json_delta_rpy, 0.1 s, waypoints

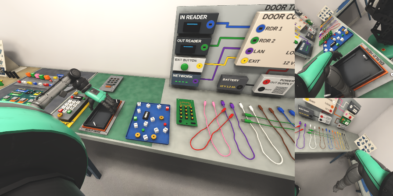R 289 -398 362, -1 1 -100, 94 -34 -1, 96, tips 15 -12 123, 21 106 124, 4 106 125, -13 107 122, -28 104 102. L 348 516 36, 0 -1 -100, -33 94 -1, 96, tips 15 19 120, 21 -114 119, 4 -114 122, -13 -114 118, -28 -110 98. Base. Camera 96 47 507, 64 43 -64, 54 -84 -3

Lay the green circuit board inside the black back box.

{"right": {"position": {"x": 0.2, "y": -0.2, "z": 0.1}, "rotation": {"roll": -0.3, "pitch": 0.3, "yaw": 0.2}}, "left": {"position": {"x": 0.0, "y": -0.1, "z": 16.2}, "thumb": {"thumb_x": 0.6, "thumb_y": -0.8, "thumb_z": 0.4}, "index": {"index_x": 0.1, "index_y": 0.9, "index_z": 1.2}, "middle": {"middle_x": 0.0, "middle_y": -0.1, "middle_z": -0.1}, "ring": {"ring_x": 0.1, "ring_y": -0.7, "ring_z": 0.0}, "little": {"little_x": -0.3, "little_y": -1.5, "little_z": -1.2}}, "base": {"forward": -0.1, "left": -0.3, "turn_left": 0.0}}
